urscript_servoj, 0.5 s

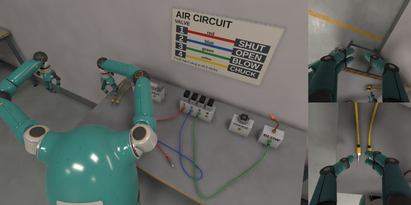R joints 124 29 -90 63 110 -87 161, 555 20 73, -7 -2 -100, -22 -97 3, 25, tips 0 -22 145, 12 20 146, -12 21 146. L joints 103 81 -63 86 -81 101 18, 540 360 144, 1 0 -100, 97 -23 0, 25, tips 0 21 146, 12 -20 147, -12 -20 147. Torso joints 414. Base. Camera -426 -318 1015, 69 4 -72, 1 -100 -4
servoj([2.1595, 0.4982, -1.5678, 1.0952, 1.9276, -1.5196, 2.8139]) # right
rq_move(205) # right
set_thumb([0.000, -0.022, 0.145]) # right
set_index([0.012, 0.020, 0.146]) # right
set_middle([-0.012, 0.021, 0.146]) # right
servoj([1.8018, 1.4065, -1.1058, 1.5014, -1.4184, 1.7583, 0.3128]) # left
rq_move(205) # left
set_thumb([0.000, 0.021, 0.146]) # left
set_index([0.012, -0.020, 0.147]) # left
set_middle([-0.012, -0.020, 0.147]) # left
set_torso([0.414])
set_base([0.000, 0.000, 0.0000])

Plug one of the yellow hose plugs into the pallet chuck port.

servoj([2.0901, 0.4732, -1.5855, 1.0920, 1.8845, -1.4560, 2.8679]) # right
set_index([0.012, 0.021, 0.146]) # right
set_thumb([0.000, 0.022, 0.146]) # left
set_base([0.000, 0.000, 0.0001])
